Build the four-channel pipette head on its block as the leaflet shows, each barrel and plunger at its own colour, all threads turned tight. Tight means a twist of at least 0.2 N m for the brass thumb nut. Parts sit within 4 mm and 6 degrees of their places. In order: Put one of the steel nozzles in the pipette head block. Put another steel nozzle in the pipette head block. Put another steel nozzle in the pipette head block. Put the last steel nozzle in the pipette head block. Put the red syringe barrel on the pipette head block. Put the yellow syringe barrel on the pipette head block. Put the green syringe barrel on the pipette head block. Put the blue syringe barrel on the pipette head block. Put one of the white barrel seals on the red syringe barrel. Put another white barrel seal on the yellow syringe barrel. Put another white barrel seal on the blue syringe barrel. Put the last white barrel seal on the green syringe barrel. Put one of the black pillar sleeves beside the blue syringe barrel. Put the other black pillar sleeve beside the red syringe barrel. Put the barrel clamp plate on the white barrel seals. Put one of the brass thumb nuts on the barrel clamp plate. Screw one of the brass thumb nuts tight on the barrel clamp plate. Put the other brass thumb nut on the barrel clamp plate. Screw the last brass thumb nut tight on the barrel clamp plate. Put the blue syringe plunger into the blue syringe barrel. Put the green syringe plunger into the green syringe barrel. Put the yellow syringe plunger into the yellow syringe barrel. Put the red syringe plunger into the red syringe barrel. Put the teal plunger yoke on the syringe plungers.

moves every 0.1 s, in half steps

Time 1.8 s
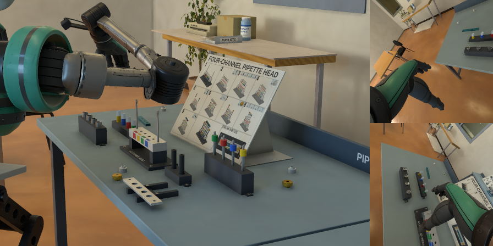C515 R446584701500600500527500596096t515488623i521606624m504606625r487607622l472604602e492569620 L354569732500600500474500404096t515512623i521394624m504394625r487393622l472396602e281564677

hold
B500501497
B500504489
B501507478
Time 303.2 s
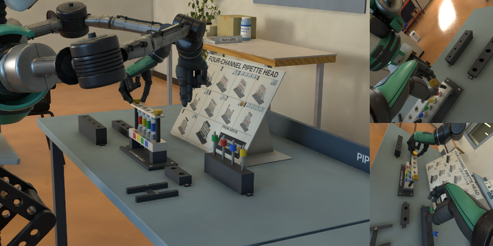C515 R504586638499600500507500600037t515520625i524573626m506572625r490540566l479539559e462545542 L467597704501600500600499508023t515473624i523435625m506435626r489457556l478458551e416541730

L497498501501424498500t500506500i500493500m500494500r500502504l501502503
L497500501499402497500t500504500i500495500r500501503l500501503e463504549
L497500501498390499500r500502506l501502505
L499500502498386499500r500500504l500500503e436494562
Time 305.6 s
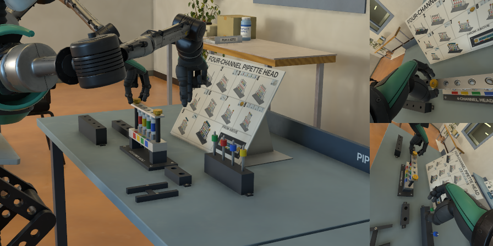C515 R504586638499600499507501600037t515520625i524573626m506572625r490540566l479539559e462545542 L467597704501600500445500417034t515478624i523429625m506429626r490460566l478461560e394514735

L499500497500386500500e575506432
L501500498500386500500
L501500498498386499500
L500500500497400501500e544526464
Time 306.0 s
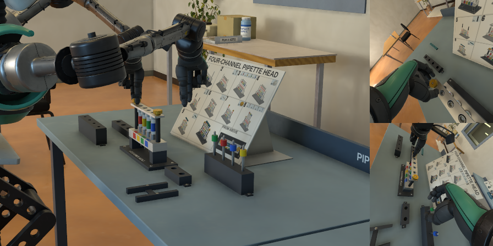C515 R504586638499600500507500600037t515520625i524573626m506572625r490540566l479539559e462545542 L467597703501600500524500403034t515478624i523429625m506429626r490460566l478461560e408517723

L500500500499422502500
L500500500500452500500
L498500499500480500500
hold
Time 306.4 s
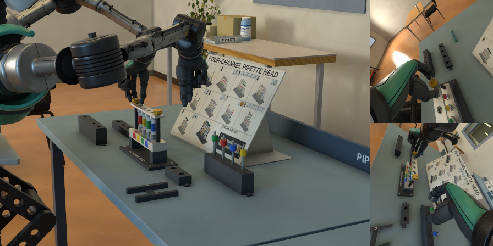C515 R504586638499600500507500600037t515520625i524573626m506572625r490540566l479539559e462545542 L467597703501600500559500419034t515478624i523429625m506429626r490460566l478461560e413521720

hold
hold
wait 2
L499500502
hold
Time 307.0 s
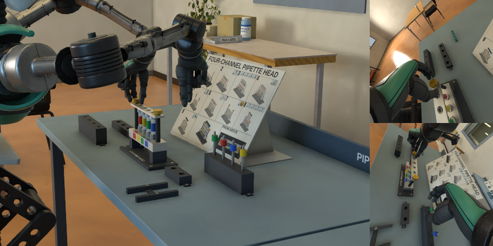C515 R504586638499600500507500600037t515520625i524573626m506572625r490540566l479539559e462545542 L467597704501600500559499419034t515478624i523429625m506429626r490460566l478461560e413521720

hold
L500500500m500501500
Lt500494500i500506500m500506500
Lt500489500i500510500
L500498500500502500500t500493500i500505500m501506500
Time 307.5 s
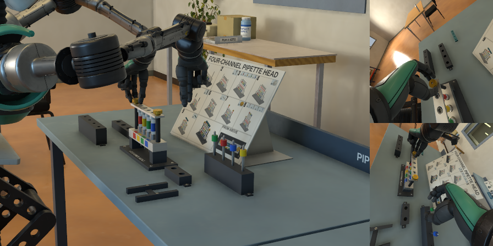C515 R504586638499600500507500600037t515520625i524573626m506572625r490540566l479539559e462545542 L467598704501600500559499419022t515472625i524436626m506434626r490460566l478461560e413521720

L500498500500506500500t500501500i500503500
L500500500500524500500t501490497i499504499m500505498r500500499l501499499
L500500500500548500500t502476491i498511496m499511495r500500497l501500497
L500500500500574500500t502473489i498512495m499512494l501500497e471476519
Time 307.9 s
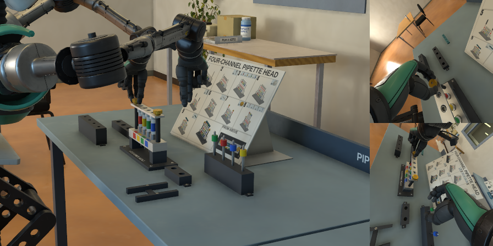C515 R504586638499600500507500600037t515520625i524573626m506572625r490540566l479539559e462545542 L467598703500600499543499410018t516470624i523438625m506436625r490460565l479461559e411519721

L497498501500594500500t502473490i499513496m500513495r500500497l501500497
L497498501500604500500t502470488i499514495m500514494r500500497l501499497
L497498501500608500500t503466485i498516494m499516493e439482553
L499498502500608500500t503463483i497517493m499517492r500500497l500500498
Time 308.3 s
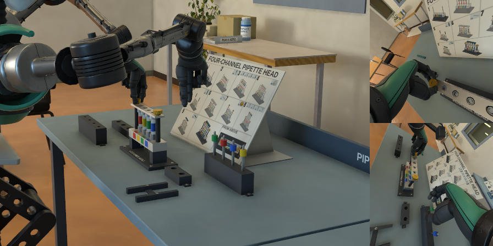C515 R504586638499600500507500600037t515520625i524573626m506572625r490540566l479539559e462545542 L467598703500600499473499404017t516470624i524439625m506438625r490460561l479460555e401515730

L498500504500606500500t503465484i497516493m499516492l500500498e426502564
L496500503500606500500t502468486i497515494m500514493r500499497l500500498
L497500501500606500500t501470487i497513495m500513494l500499498
L498498504500606500500t500473489i497513495m500512495r500499498e420556577
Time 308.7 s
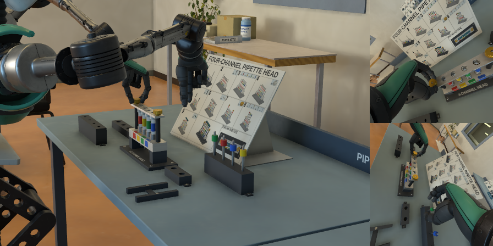C515 R504586638499600500507500600037t515520625i524573626m506572625r490540566l479539559e462545542 L467598703500600500409500458016t517469624i524438625m506437625r490459558l479460552e385518744

L498498504500606500500t500474490i498513496m500512495r500499499l500499499
L498498504498598499500r500499499l500499499
L498498504498588499500t500475491r500499499
L501498503498578499500t499477492i497512496m500512495r500499499e481548524
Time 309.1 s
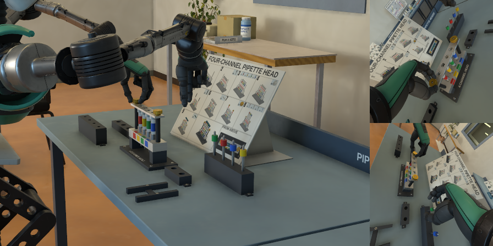C515 R504586638499600500507500600037t515520625i524573626m506572625r490540566l479539559e462545542 L466597704500600501403500525017t517469624i524438625m506437625r490458556l478459551e374529754

L501498503498568499500t499479492m500511495r499499499
L501498503498550499500t498480493i498511496m500510496r499499499
L501498503497526501500
Lt498478492i498512496m499511495r500499500
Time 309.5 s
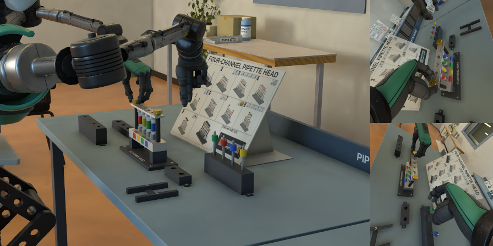C515 R504586638499600500507500600037t515520625i524573626m506572625r490540566l479539559e462545542 L467598704501600500415500552017t517469624i524437625m506437625r490457556l478458551e373535756

Lt498477491
Lt498476491i498513495m500512495
L500498500500508500500t500467485i497518493m500516492
L500498500500526500500t500465483i497519492m500517491
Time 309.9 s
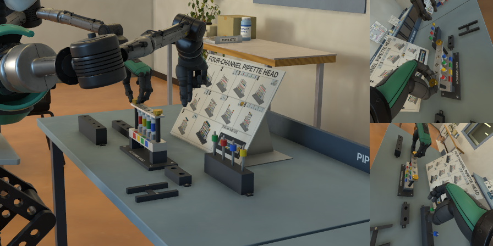C515 R504586638499600500507500600037t515520625i524573626m506572625r490540566l479539559e462545542 L467598704501600500416500554017t517469624i523438625m506437625r490457556l478458551e373536757

L500496500500542500500t500464483i497519492
L500496500500548500500m499517492
L501496498500550500500
L501496498500550500500t499466484m499516492
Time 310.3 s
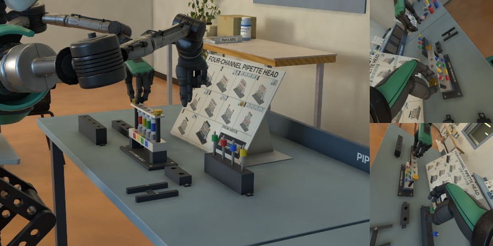C515 R504586638499600500507500600037t515520625i524573626m506572625r490540566l479539559e462545542 L467598704501600500437500577016t518469624i523438625m505438625r490457556l478458551e377541757

L501496498500540500500t498468485i498518493m500515493
L501496498500522500500t496469486i498517493m501514493
hold
Lt495470487i498517494m500513494
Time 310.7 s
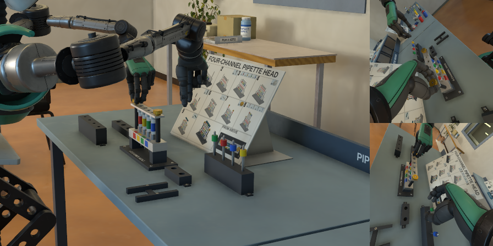C515 R504586638499600500507501600037t515520625i524573626m506572625r490540566l479539559e462545542 L467598704501600500452500588016t519469624i523438625m506438625r490457556l478458551e380543757

hold
L500496500500510500500t494470487i498516494m500512494e505498498
L500496500500528500500t494471487e519502494
L500496500500542500500t494472488i498515494
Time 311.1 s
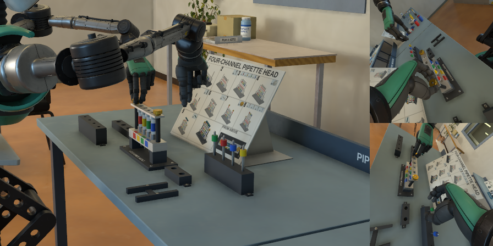C515 R504585638499600500508500600037t515520625i524573626m506572625r490540566l479539559e462546542 L466598704500600500463500593017t518469624i523438625m506437625r490457556l478458551e382544756

L500496500500548500500t493472488m500513494
L502498501500548500500
L504498502500550500500t493471487m499514493e543504481
L504498500500542500500t493470486m500515493
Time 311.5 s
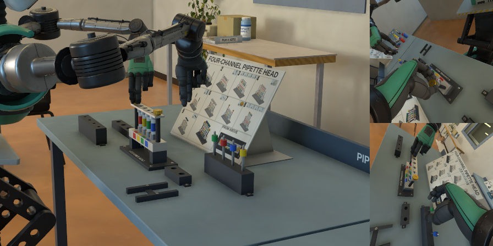C515 R504585638499600500507501600037t515520625i524573626m506572625r490540566l479539559e462546542 L466598704501600500496500600015t519469624i524440624m505437625r490457556l478458551e389546753

Lt493469486i498514495m500516493
L504498500502508501500t492468485
Lt491468485
Lt490469485
